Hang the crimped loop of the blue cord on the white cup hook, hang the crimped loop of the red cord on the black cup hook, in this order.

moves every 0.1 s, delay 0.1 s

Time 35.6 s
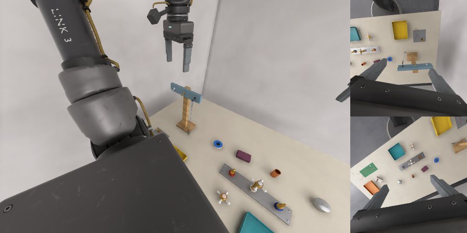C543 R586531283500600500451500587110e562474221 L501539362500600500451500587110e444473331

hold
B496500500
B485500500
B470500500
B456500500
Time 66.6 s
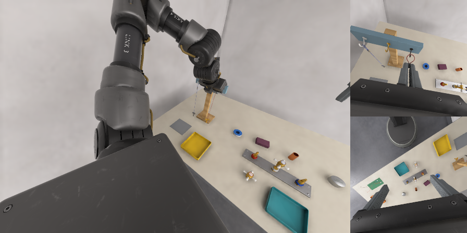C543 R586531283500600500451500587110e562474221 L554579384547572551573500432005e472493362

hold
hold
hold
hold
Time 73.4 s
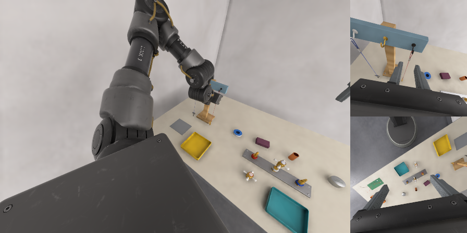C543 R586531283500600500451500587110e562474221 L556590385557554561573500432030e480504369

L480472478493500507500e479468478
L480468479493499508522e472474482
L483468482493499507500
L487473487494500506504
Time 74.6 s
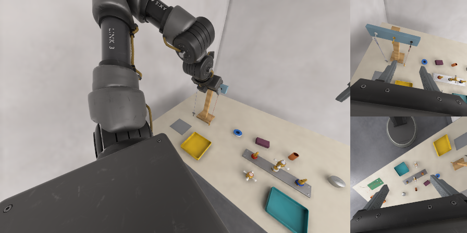C543 R586531283500600500451500587110e562474221 L544571373548571552573500432060e464488357

hold
hold
hold
hold
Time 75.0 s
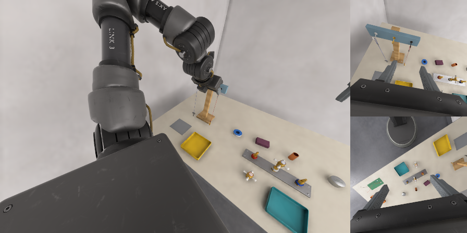C543 R586531283500600500451500587110e562474221 L544571373548571552573500432060e463488357

hold
hold
hold
hold
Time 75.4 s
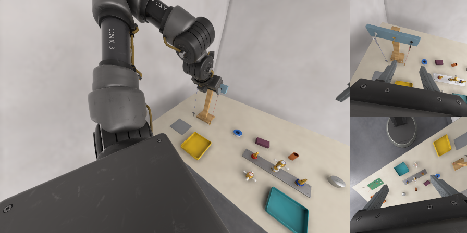C543 R586531283500600500451500587110e562474221 L544571373548571552573500432060e464488357

hold
hold
hold
hold
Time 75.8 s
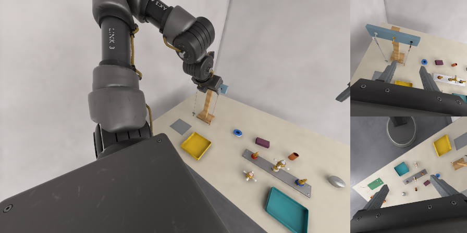C543 R586531283500600500451500587110e562474221 L544571373548571552573500432060e464488357

hold
hold
hold
hold
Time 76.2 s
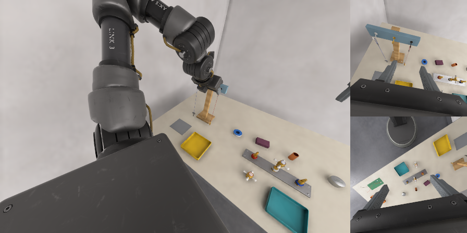C543 R586531283500600500451500587110e562474221 L544571373548571552573500432060e463488357

hold
hold
hold
hold
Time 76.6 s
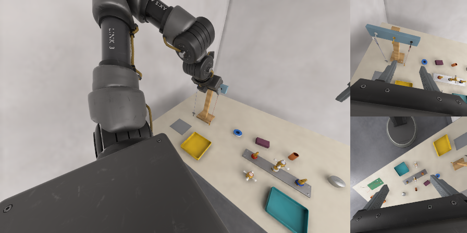C543 R586531283500600500451500587110e562474221 L544571373548571552573500432060e463488357

hold
hold
hold
hold
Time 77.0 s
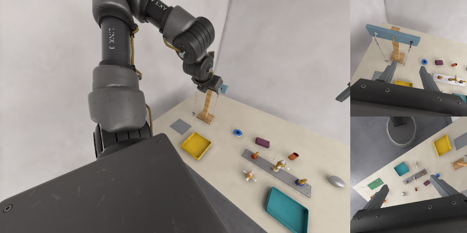C543 R586531283500600500451500587110e562474221 L544571373548571552573500432060e464488357

hold
hold
hold
hold
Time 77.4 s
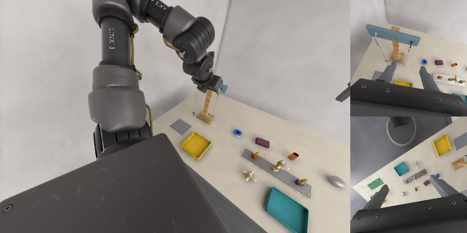C543 R586531283500600500451500587110e562474221 L544571373548571552573500432060e464488357

hold
hold
hold
hold
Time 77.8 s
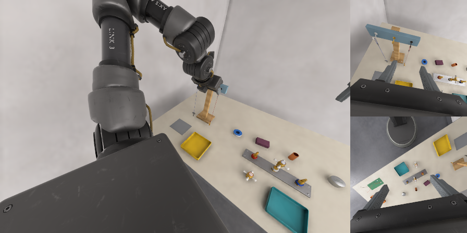C543 R586531283500600500451500587110e562474221 L544571373548571552573500432060e464488357

hold
hold
hold
hold
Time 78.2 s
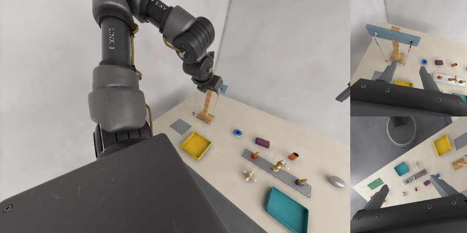C543 R586531283500600500451500587110e562474221 L544571373548571552573500432060e464488357

hold
hold
hold
hold
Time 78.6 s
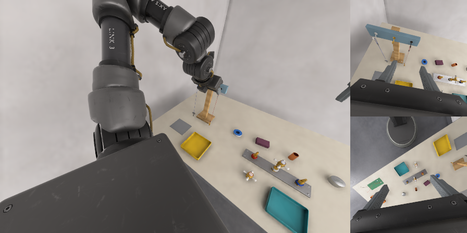C543 R586531283500600500451500587110e562474221 L544571373548571552573500432060e464488357

hold
hold
hold
hold
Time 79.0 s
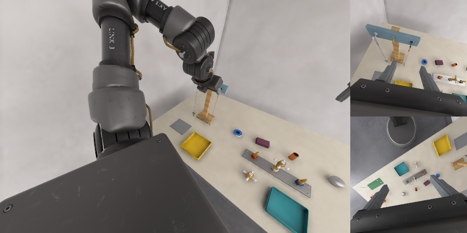C543 R586531283500600500451500587110e562474221 L544571373548571552573500432060e464488357

done
